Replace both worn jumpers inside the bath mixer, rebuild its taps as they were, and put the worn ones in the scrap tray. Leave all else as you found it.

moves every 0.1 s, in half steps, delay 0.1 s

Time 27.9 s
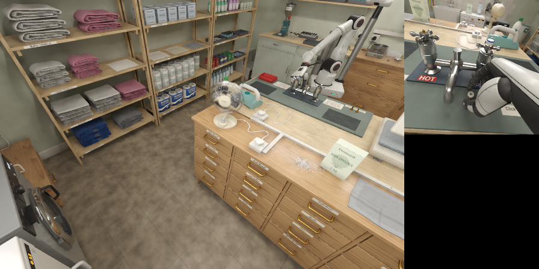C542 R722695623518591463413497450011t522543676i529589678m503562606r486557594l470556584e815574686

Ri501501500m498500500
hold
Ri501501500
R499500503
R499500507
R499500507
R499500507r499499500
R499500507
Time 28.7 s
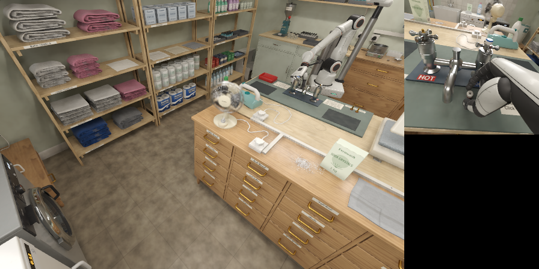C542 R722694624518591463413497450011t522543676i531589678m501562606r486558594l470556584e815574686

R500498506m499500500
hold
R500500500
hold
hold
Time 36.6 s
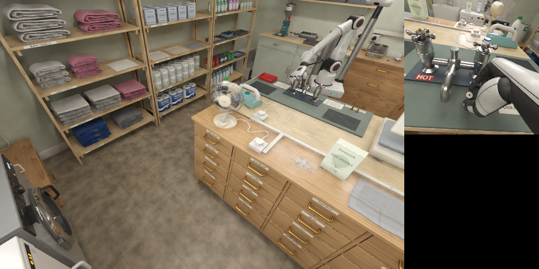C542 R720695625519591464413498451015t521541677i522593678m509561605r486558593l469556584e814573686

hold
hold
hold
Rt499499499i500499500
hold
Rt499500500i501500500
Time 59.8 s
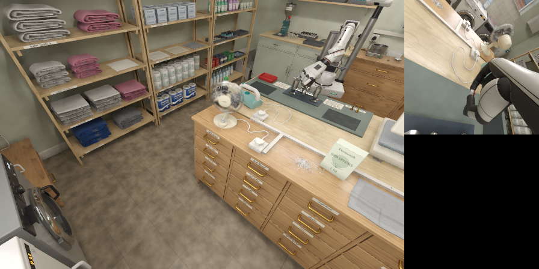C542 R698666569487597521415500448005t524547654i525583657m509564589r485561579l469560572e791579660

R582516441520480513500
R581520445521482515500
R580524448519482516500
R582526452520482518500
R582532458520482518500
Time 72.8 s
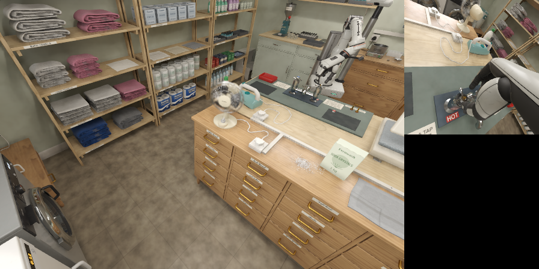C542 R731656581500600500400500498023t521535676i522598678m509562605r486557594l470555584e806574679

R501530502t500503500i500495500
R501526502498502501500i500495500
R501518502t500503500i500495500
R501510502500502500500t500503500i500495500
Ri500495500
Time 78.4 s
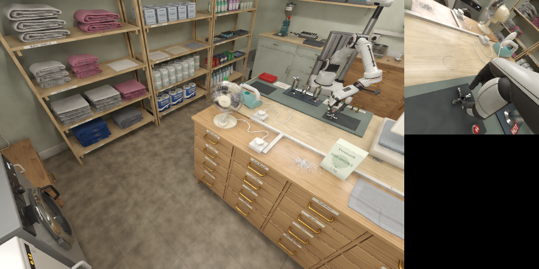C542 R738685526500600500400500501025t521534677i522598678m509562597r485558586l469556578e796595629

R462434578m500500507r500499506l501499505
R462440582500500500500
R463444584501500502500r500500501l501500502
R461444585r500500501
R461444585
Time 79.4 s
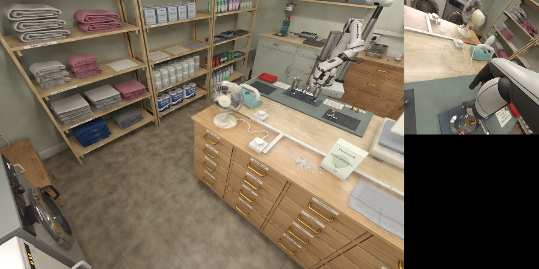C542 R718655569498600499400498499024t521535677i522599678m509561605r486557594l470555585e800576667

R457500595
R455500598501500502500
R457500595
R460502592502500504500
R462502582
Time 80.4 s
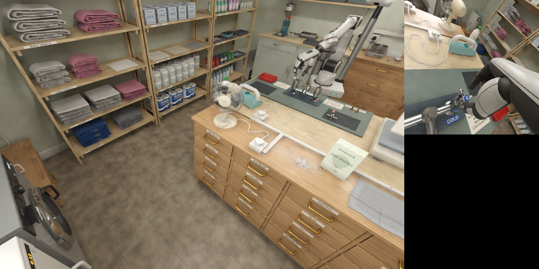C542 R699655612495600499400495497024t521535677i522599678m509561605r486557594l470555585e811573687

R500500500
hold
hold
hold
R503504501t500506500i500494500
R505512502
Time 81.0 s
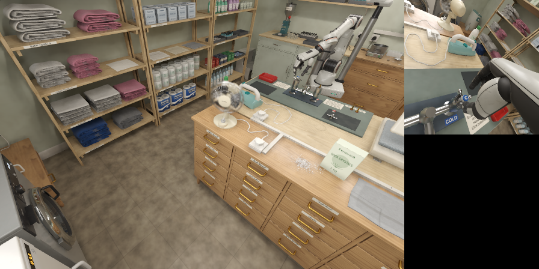C542 R698655613495600500400495498024t521535677i522599678m509561605r486557594l470555585e811573687

R505518502i500494500
R503520501t500505500i500494500
R502518499t500504500i500494500
R500514500t499504500i500493500
R501506502t500505500i501493500
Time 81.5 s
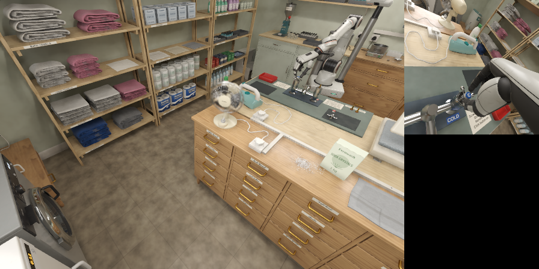C542 R699659613495600500400495498011t522543677i522589679m509562605r486557594l470555585e811573687

Rt500505500i501493500
Rt500501500i500498500
Rt500504498i501493497m499500499r500500499l500500499
Rt501509497i502489496m500500496r500500496l501500496
Rt501513496i502486495m500500495
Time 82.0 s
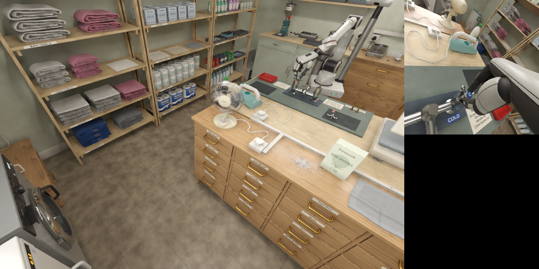C542 R699660613495600500400495498006t521546677i522585679m509562605r486557594l470555585e811573686

Ri502487496m500500495r500500496l501501496
Rm500500495r500500496l501501496
Rm500500496r500501496
Rm500500496r500501496l501501497
Rt502522493i503477492m500500496r500501496l500501497
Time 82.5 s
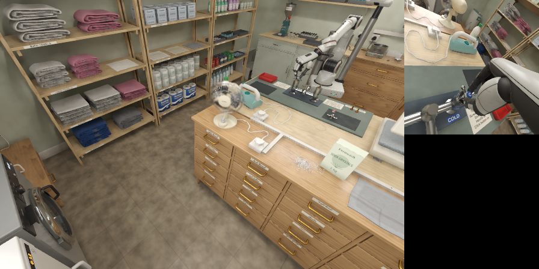C542 R699660613495600500400495498005t521547676i523584678m509562597r486557587l470556578e811573686

Rt504535486i506465484m500500496r500501496l500501497
Rt505540483i508460481m500500496l500501497
Rm500501496r500501497l500501498
Ri507460480r499502498l500501498
R502496499m500501498r499502498
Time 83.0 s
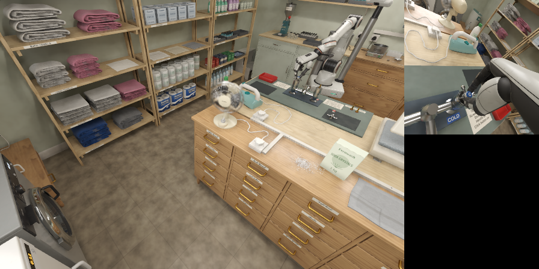C542 R699661613495600500400495498003t521548676i522583678m509563592r486558582l470558574e811573686

R501494497l500501499
Rr500502499
hold
hold
R500498500
hold
R502498499
hold
R500498500
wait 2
Rt507539484m500500499
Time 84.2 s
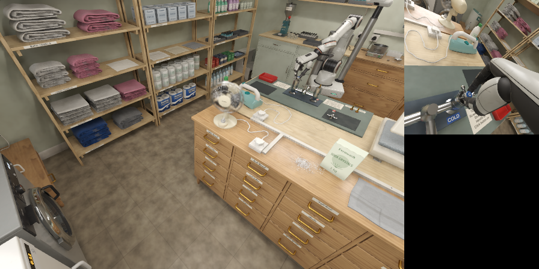C542 R699661613495600500400495498003t521548676i523582678m509564589r486561580l469560572e811573686

Rt505528490i505471488
R502496499t501508498i501491498m499500500
R501496497t500499500i500501500m500500501
R501496497t500499500i500501500
Rt500499499i500501499
Rt500499499i500501499
Rt500497499i500503499r501500500l499500500
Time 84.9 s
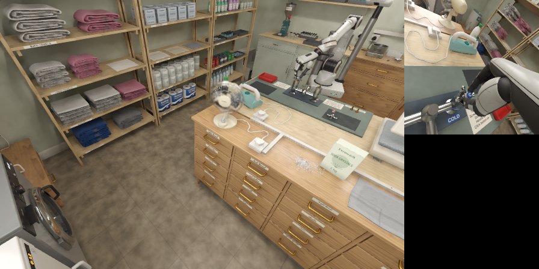C542 R699660613495600500400495498008t520545676i522585678m510564590r486561580l469560572e811573686

hold
Rt500499500
R500500500t501501501m500501504r499499502l501500502
R499502498t501501501m500498509r499497509l502496505
Rm499499506r499499507l502497509
Ri499500500m499496507r500499504l501498505
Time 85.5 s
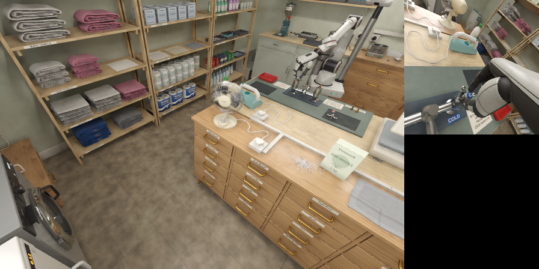C542 R699660612495600500400495498011t521544676i522589678m510564594r486560583l469559574e810573686

Rm500498506r500500503
Rl500500502
Rt500502500i500498500m500502505r500498506l501499505
Rt500504500i500497500
Ri500496500
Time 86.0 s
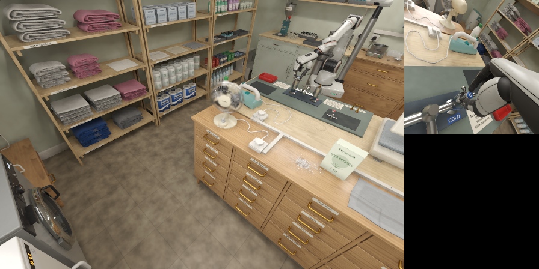C542 R699660612495600500400495498009t521544676i522589678m509560603r486558590l469556582e810573686

Rt500499500i500496500
Ri500496500
Ri500496500
Rt501510498i501492498m500500499r500500499l500500499
Rt502523494i503481493m500500496r500500496l500500496
R503500501t503524493i504479492m500499495l501501496
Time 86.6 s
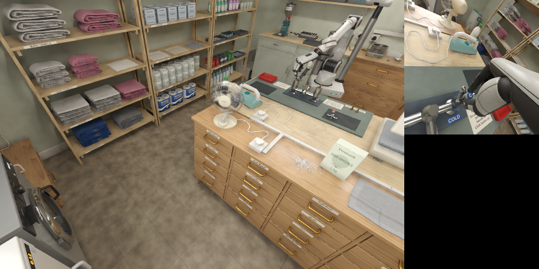C542 R699660612495600500400495498006t521545676i522583678m509562605r486557593l470555584e810573686

Rt502524492i504478491m500500495r500500496l501501496
Rt502524492i504477491m500500495r500500496l501501496
Rt503525492i504476491m500500496r500500496
Rt503526491i504476490m500500496r500501496l501501497
Rt503527491i504475490m500500496r500501496l500501497
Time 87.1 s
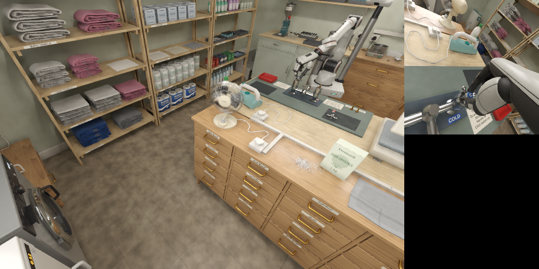C542 R699660612495600500400495498003t521547676i523582678m509562597r486557586l470557578e810573686

Ri504474489m500500496r500501496l500501497
Rt503528490i504473489m500500496r499501496l500501497
Rt503529490i504472488m500500496l500501497
Rt503531489i504470487m500501497r499502498
Rt504534487i506468486m500501498l500501499
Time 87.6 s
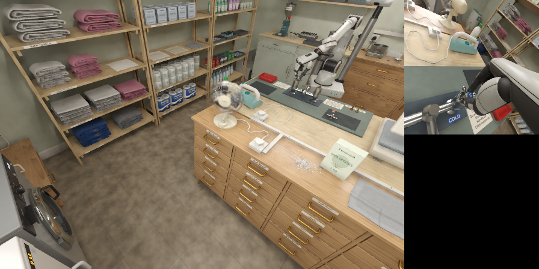C542 R699660612495600500400495498003t521548676i523582678m509562591r486558581l469559573e810573686

Rt504536486i506466484m500502498r500502499
Rt503527490i505474489m500501499
Rt501508498i502492498m500499500r500499500
Rt500499500i499501500m500499501l500499500
R499500503t500498500i499501500m500499501
R500500504t500498500i499502500
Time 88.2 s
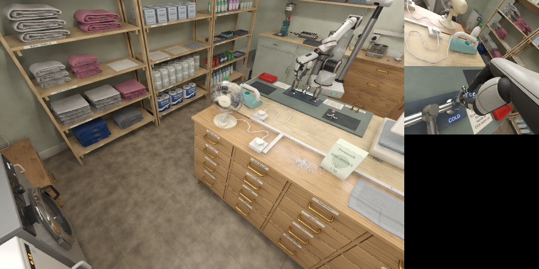C542 R699660612495600500400495498006t521546677i523584678m510563590r486559580l469559572e810573686

Rt500499500
R501500502
Ri500501499
Ri499501499
Rt500504500i500496500m499499515r500499514l502497512
Rt500505500i500498501
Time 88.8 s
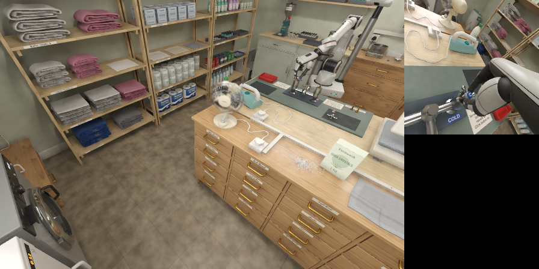C542 R699661613495600500400495498009t522544677i522586677m510563590r486558580l468558573e810573686

Rt500501500i500497501
Rt500504499i500498499r500500503
R500500500t501508497i501493497m500500498r500500497l500501498
Rt501513496i502489496m500500495r500500496l501500496
Rt501513496i502489496r500500496l501501496
Rm500500495r500500496l501501496
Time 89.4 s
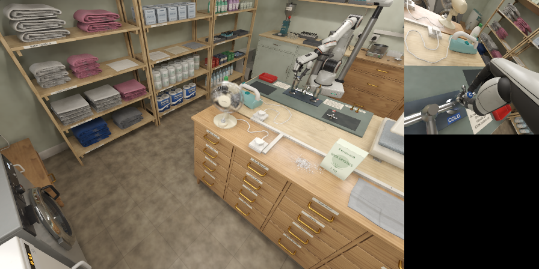C542 R699661612495600500400495498005t522547676i523584678m509562603r486557591l470556582e810573686

Rm500500496r500500496l501501496
Rt502517495i502485495m500500496r500501496l500501497
Rt503530489i504472489m500500496r500501496l500501497
Rt505540484i507463483m500500496r500501496l500501497
Rt505540483i507463482m500500496r500501496l500501497
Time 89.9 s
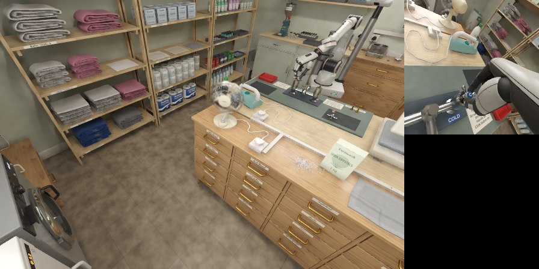C542 R699661612495600500400495498004t521547676i522583677m509562596r486558585l470558577e810573686

Rt505541483m500500496l500501497
R501496502m500501496r499501497
Ri506463482m500501497r499502498
R500492500t505533487i505469486m500501497r499502498l500501499
R500490500t505532488i504470487
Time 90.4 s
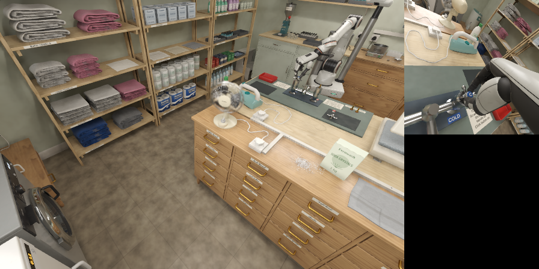C542 R699661612495600500400495498003t521548676i524583677m509564590r486559580l469559573e810573686

R501488502t505536485i506467485r500502499
R500488500t504538484i505465484
R500488500t509538483i498465482
R501490502502500499500t507521492i500480491
R501490502t508520492i502481491
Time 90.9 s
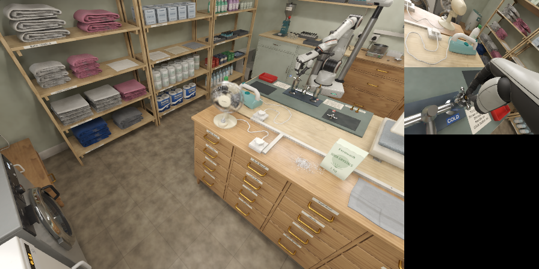C542 R699658612495600500400495498000t516561672i526571674m509564588r486562579l469560572e811573687

R500490500t505491504i496511504m500498517r500496515l501496513
Rt505496504i496507504
Ri499506504r500497512l501497510
Ri500499501
Rt500503501i500495500
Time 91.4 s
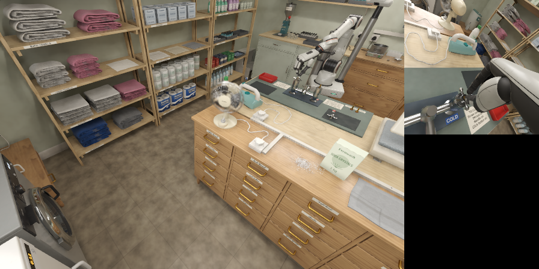C542 R699656612495600500400495498000t521556676i523579678m509562605r486557593l470556584e811573687

Rt501512496i502486495m500500499r500500498l500500499
Rt503528489i505472488m500500495r500500496l501500496
Rt505542480i508459478r500500496
Rt504534485i506467484m500500495r500500496l502501496
Rt503525489i505475489m500500496r500500496l501501496
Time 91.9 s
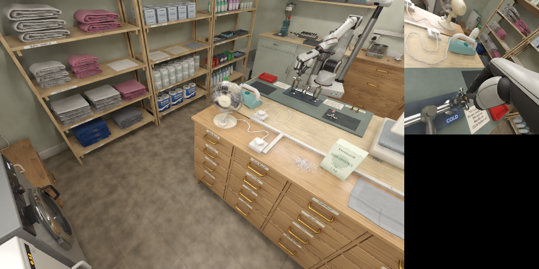C542 R699656612495600500400495498000t521560676i524574678m509562601r486557590l470556581e811573687

Rt502517492i503482492m500500496r500500496
Rt502509495i503490496m500500496r500501496l500500497
Rt501501498i501498499m500500496r499501496l500501497
Rt500499499i500501500m500500496r499501496l500501497
Rm500501496r499501497l500501498
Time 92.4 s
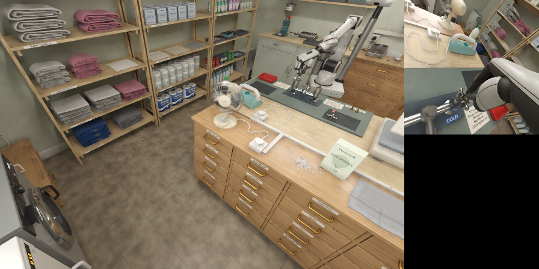C542 R699656612495600500400495498000t521558675i525574678m509562595r486558584l470557576e811573687

Rm500501500r500502500l500501500
Rt501508498i501493498m500500503r500501502l501500502
Rt500496501i500502501m500499514r500499512l501497510
Rt500496501
Rr500499508
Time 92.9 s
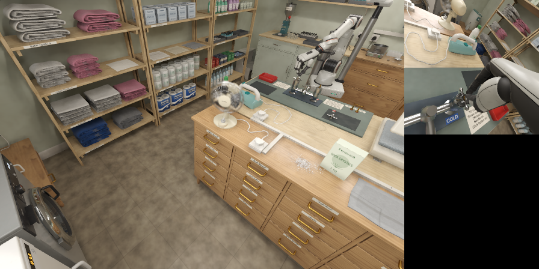C542 R699656612495600500400495498000t521557675i524575678m509562597r486558586l470557578e811573687

Ri500500501
hold
Rt501501501i500498500
Ri500497499
Rt500502500
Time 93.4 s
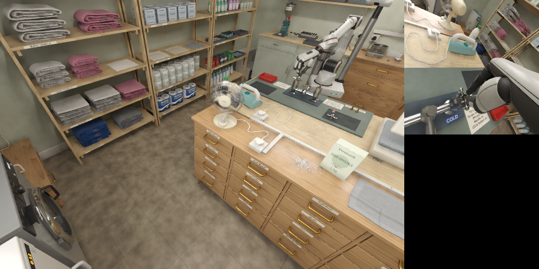C542 R699656612495600500400495498000t521553676i524577679m509562606r486557594l470555584e811573687

Rt500503500
Rt500504500
hold
Rt501506498i501492497m500500499
Rt502521492i503476491m500500496r500500497l500501497
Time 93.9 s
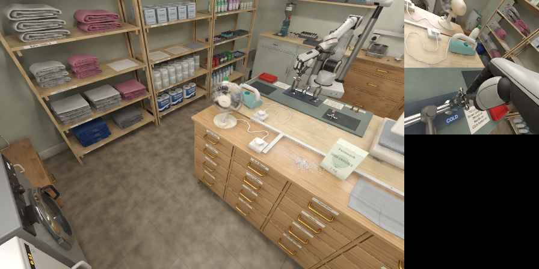C542 R699656612495600500400495498000t521557677i524576679m509562606r486557594l470555584e811573687

Rt502524490i504473489m500499495r500500496l501501496
Rt502516494i504483493m500500495r500500496l502501496
Rt501508497i502492497m500500495r500500496l501501496
Rt500501499i500499499m500500495r500500496l501501496
Rt500500499m500500496r500501496
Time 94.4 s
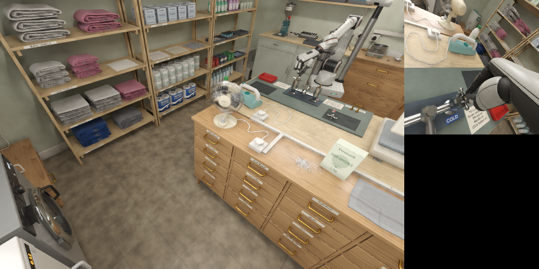C542 R699656612495600500400495498000t522558676i526573678m509562599r486557589l471556580e811573687

Ri500499500m500500496r500501496l500501497
Rt500501499m500501498r499502498l500501499
Ri500498499m500501500
Rm500500502r499501501l500500501
Ri500498499m500500502r500500501l500499501
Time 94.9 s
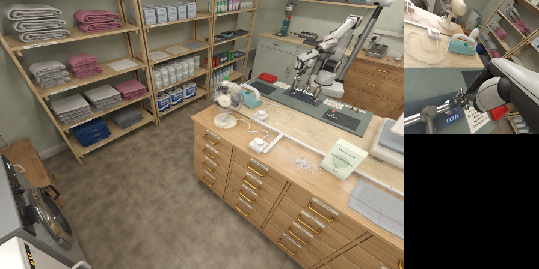C542 R699656612495600500400495498000t521555676i525574678m509562594r486559584l470558576e811573687

hold
R498498501499500498500t500501500i500499500m500500501r500500501l501499501
R496496502501500491500t500492501i499510502m500500504r500500503l501500502
R496494502500500489500t500481501i498522501m500500508l501499506
Rt500478501i497527501m500500508r500500503
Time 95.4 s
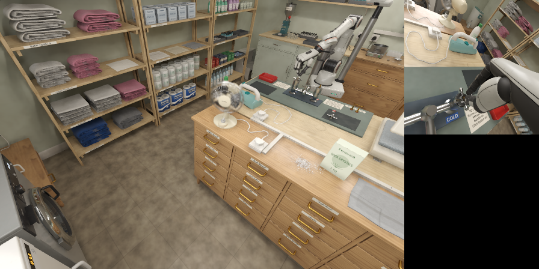C542 R699656612499600500400499498000t521552676i524578679m509562599r486558587l470557579e810573686

Rt500485500i498518499m500500503r500500503l501498504
Ri499507499m500500502r500500503l500500502
Rr500500503l500500502
Rt500504500i499498500r500499503
R500504500t500506500i499494500
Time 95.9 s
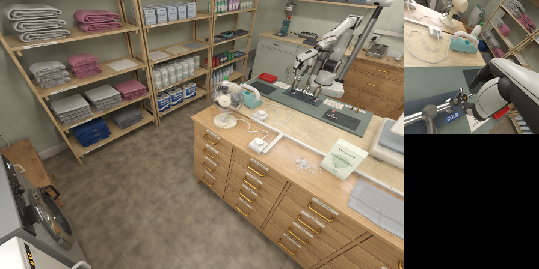C542 R699655612500600500400500498026t521533676i522600679m509562605r486558592l469556584e809573685

R500514500500502500500t500504500
R503524501t500503500i500493499
R503530501500502500500t500503500i501493500
R501528502
R500520500t500503500i500495500
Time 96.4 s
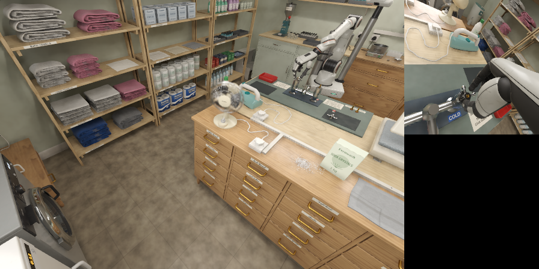C542 R699661612500600500400500499015t521540676i522591679m509562605r486557594l470556585e808573684

R500512500t500503500i500494500
Rt500504500i501494500
Rt500504500i501494500
Rt500501500i500497499
Rt501506498i501492497m500500498r500500498l501500498
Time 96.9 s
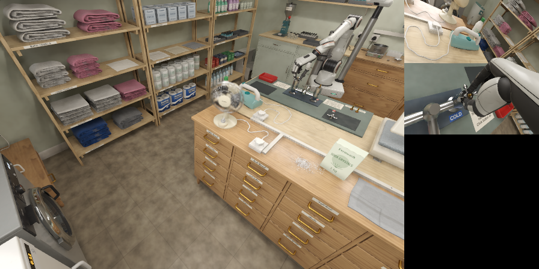C542 R699663612500600500400500499009t521543677i522585679m509562605r486557594l470556585e808573684

R501490502t501512496i502487495m500499495r500500496l501500496
R501476502t501515496i502485495r500500496
R503462501i502485495m500500495r500500496l501501496
R503454501t501515496m500500495r500500496l501501496
R490454502r500500496
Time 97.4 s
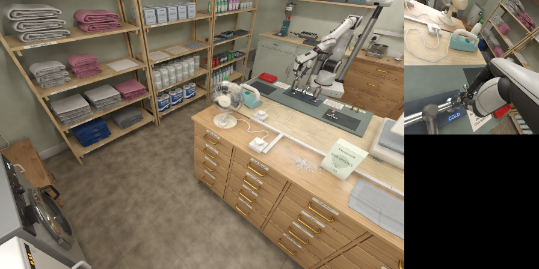C542 R699658612500600500400500499008t522543676i522583678m509562600r486557589l470556580e809573685

R474462504m500500496r500501496l500501497
R451488507m500500496r500501496l500501497
R430516509
R418540510m500500496r499501496l500501497
R409550511501502502500
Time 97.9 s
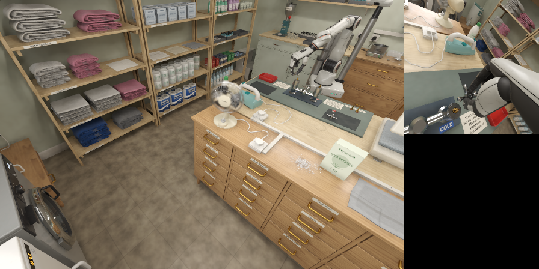C542 R687655614501600500400501499008t522544676i522583678m510562594r486558583l470558575e804574681

R409556511m500501496r499502498l500501498
R410558513
R408562513
R412560512m500501499r500502499l500501499
R414562511
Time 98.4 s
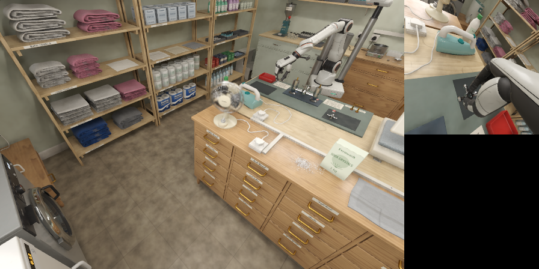C542 R662671617502600501400502500008t522544676i522583678m510563589r486560580l469559573e784578671

R414566511
R428566510
R447560508
R467550505
R487538501
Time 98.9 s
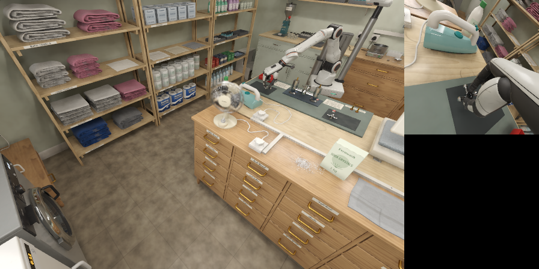C542 R642689619502600501400502500009t522544676i522583678m510564589r486561580l469560572e765588665

R498526501
R503518501
R503510501
hold
hold
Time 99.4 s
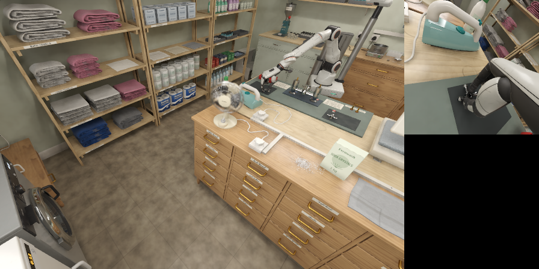C542 R641695619500600500400500500009t522544676i522583678m510564589r486561580l469560572e762590663

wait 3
R504498500
hold
hold
Ri502486496
Rt501507498i501493498
R503496501t500499500i500501500
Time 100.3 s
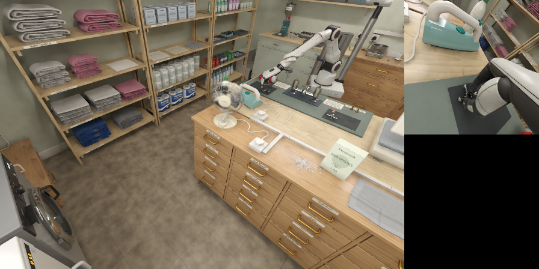C542 R641695619500600500400500500009t522544676i522583678m510564589r486561580l469560572e762590663

hold
Rt500499500i500502500
Rt500498500i500502500
Rt500497500i499503500
Rt500492500i499511500m500500503r500500504l500500503
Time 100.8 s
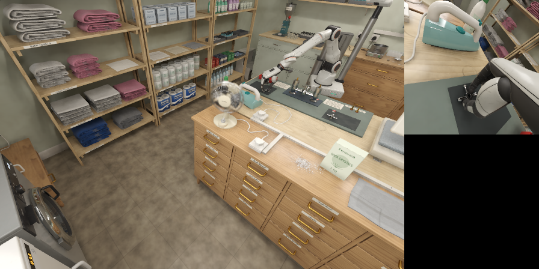C542 R642695619500600500400500500013t521541676i522586678m510564589r486561580l469560572e762590663

Rt500494500m499498510r500499506l501497507
Rt500497500m499499507r500497510l502495507
Rt500501500m499499510l501497507
Rm500500508r500500504l500500504
Rr500500503l500501504
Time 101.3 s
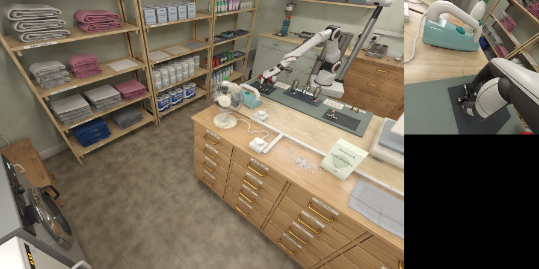C542 R642695619500600500400500500023t521535676i521597679m509562599r486558590l469555581e762590663

Rr500500503
Rm500500502
R503496501r500499502l501499501
R503494501
R503490501
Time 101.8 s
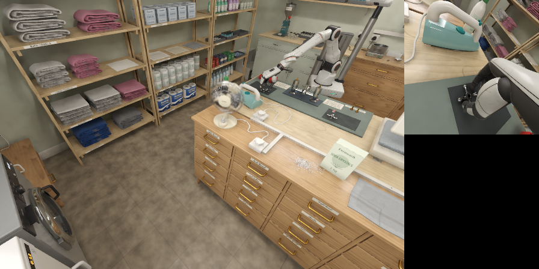C542 R642694619500600500400500500022t521536676i521597679m509562605r486558593l470556585e762590664

R503484501
R503480501
R503478501
R504468505
R506454510499504498500
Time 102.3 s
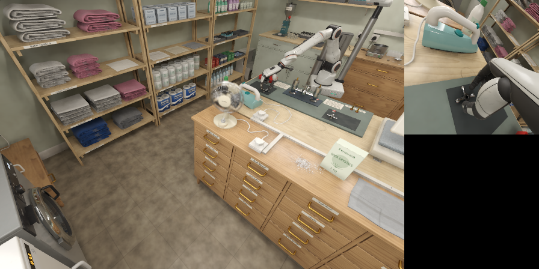C542 R642690619500600501400500500022t521536676i521597679m509562605r486557594l470555585e763589664

R513438527499510498500
R522430545498516496500
R531428561498522494500
R537434569499524492500
R538440573499526492500
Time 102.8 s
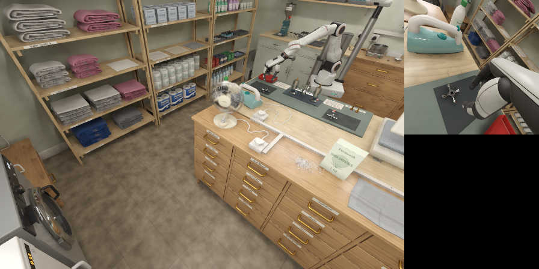C542 R647673630503600498401503514022t521536676i521597679m509562605r486557594l470555585e771583669

R536440574499528492500
R537436576500528489500
R539440575500526489500
R540440577500528489500
R540442577498530490500
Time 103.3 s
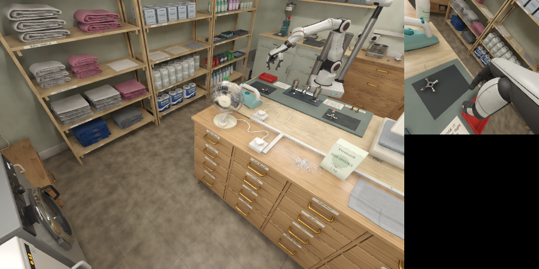C542 R657657650509599494408510539022t521536676i521597679m509562605r486557594l470555585e782578676

R538448573496532491500
R538460567492532490500
R536470563491532489500
R536472563489532489500
R536474557490530491500
